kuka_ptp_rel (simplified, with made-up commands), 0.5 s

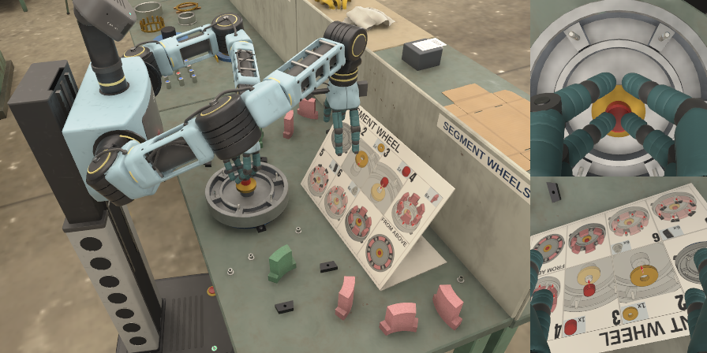R joints 120 18 -107 59 -62 98 130, 554 -122 303, 0 0 -100, 0 100 0, 112, tips 19 -66 131, 19 66 131, -19 66 131, -19 -66 131. L joints 98 26 -100 116 108 -69 39, 309 -18 119, -23 -23 -95, -69 72 -1, 4, tips 18 10 131, 19 -10 131, -19 -10 130, -19 10 130. Torso joints 674. Base. Camera 332 -962 919, 4 76 -65, 99 -11 -7

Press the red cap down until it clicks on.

R: PTP_REL {A1 0.30, A2 0.45, A3 0.06, A4 0.93, A5 0.03, A6 -0.11, A7 0.46}
L: PTP_REL {A1 1.36, A2 0.19, A3 1.47, A4 0.70, A5 1.05, A6 -1.39, A7 0.90}
L: SET_middle({middle_x 0.0, middle_y 0.0, middle_z 1.0})
L: SET_ring({ring_x 0.0, ring_y -0.1, ring_z 1.3})
